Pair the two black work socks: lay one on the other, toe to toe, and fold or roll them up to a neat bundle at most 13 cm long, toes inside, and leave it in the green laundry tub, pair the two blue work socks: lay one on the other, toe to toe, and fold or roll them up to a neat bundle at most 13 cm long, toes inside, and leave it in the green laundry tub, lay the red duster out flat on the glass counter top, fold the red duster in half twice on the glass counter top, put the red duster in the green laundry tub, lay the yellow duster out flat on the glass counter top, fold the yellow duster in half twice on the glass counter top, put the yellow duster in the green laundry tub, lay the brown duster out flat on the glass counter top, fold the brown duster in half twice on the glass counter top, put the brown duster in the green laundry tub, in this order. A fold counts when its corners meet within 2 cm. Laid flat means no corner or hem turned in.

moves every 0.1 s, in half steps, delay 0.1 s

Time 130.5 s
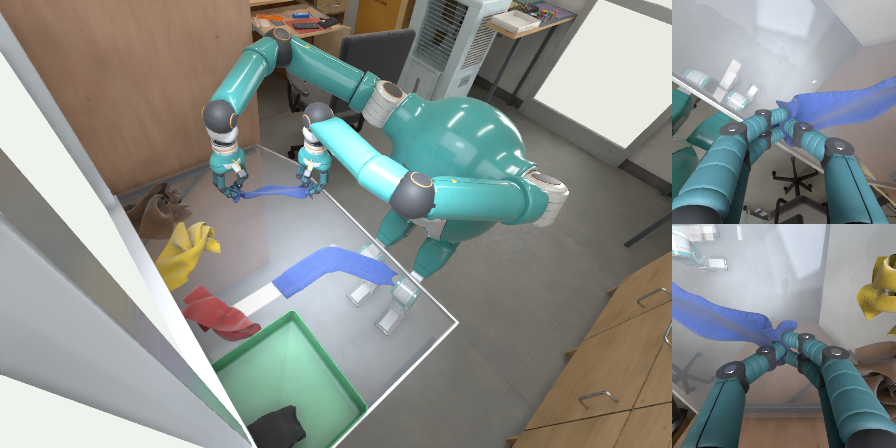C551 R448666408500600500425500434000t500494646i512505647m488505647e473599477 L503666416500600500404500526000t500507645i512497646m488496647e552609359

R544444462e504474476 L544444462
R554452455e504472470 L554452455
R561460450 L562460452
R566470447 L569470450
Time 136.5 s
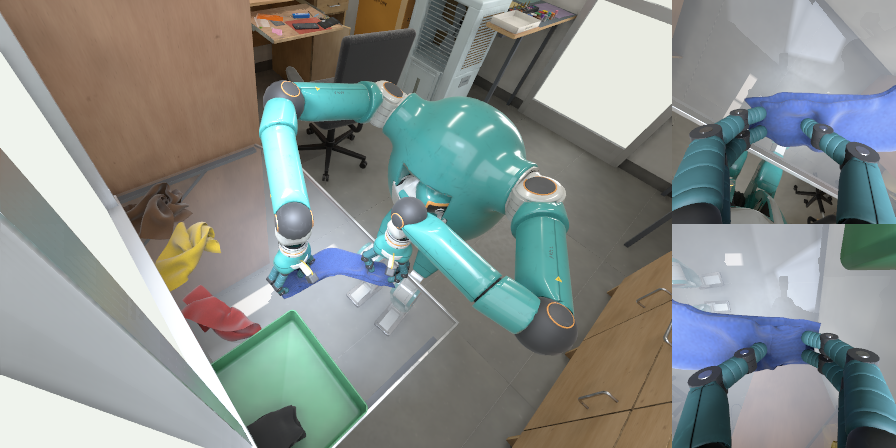C551 R493677345500600500425500434040t500471645i512528646m488528646e482603417 L551677354500600500404500528039t500529645i512473647m488472646e602620299

R496502496t500509499i500493499m500493499 L506502497t500492499i500506499m500506500
R496502496t500519496i500484497m500486497 L507502499t500482496i500511497m500514497
R494502494t500503501i500496501m500497501 L507502499t500475492i500517495m500520495
Rt500502500i500498500m500497500 L504502499t500483494i500513496m500515496
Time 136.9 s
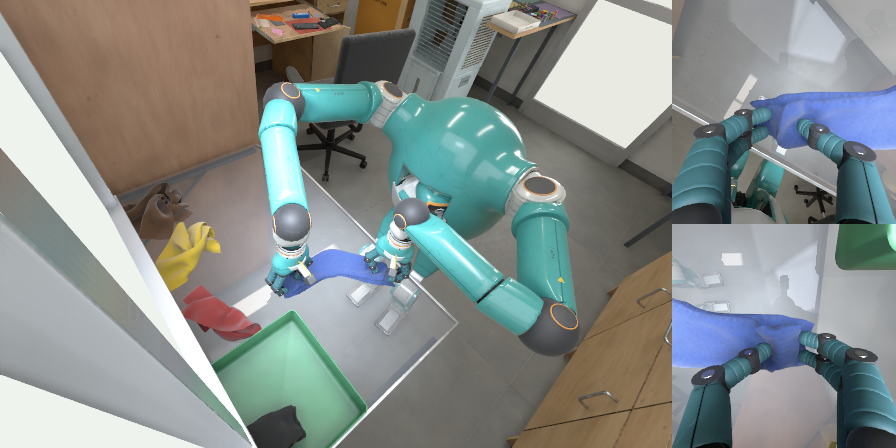C551 R492677344500600500425500434023t500481643i512521645m488521645e483603416 L552678354500600500404500528022t500519643i512481645m488479645e603620299

R497500497t500508498i500494499m500492499 L503502497t500494499i500506499m500506499
Rt500509498m500492499 Lt500502503i500500502m500500502
Rt500504500i500496500m500496500 L500500500t500505504i500498503m500498503
Lt500505503i500497502m500498502
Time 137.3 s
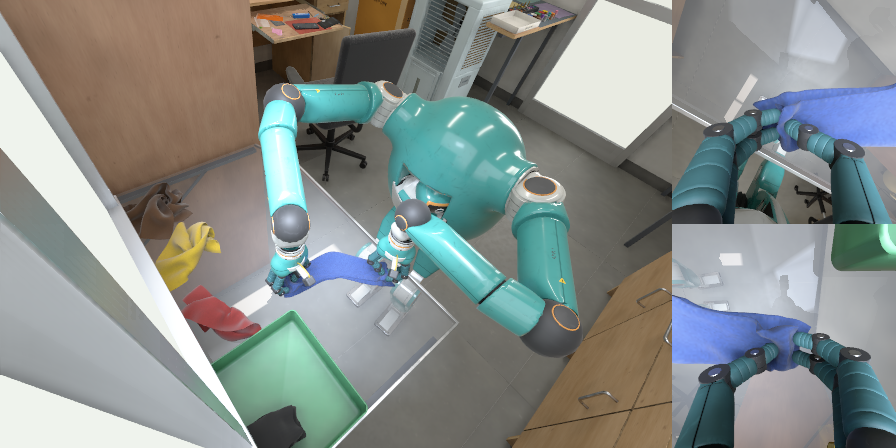C551 R492677344500600500425500434013t500486642i512517644m488516645e483603416 L553678354500600500404500528005t500510641i512488644m488488644e604620299

Rt500498502
Rm500501501 Lt500503502i500499501m500498501
Rt500498501i500501501 Li500499501
Rt500498501 Lt500503501i500499501m500498501
Lt500502501m500498501
Rt500498501 Lt500502501
R500500500t500498501 L500500500t500502501
R500492500 L500492500
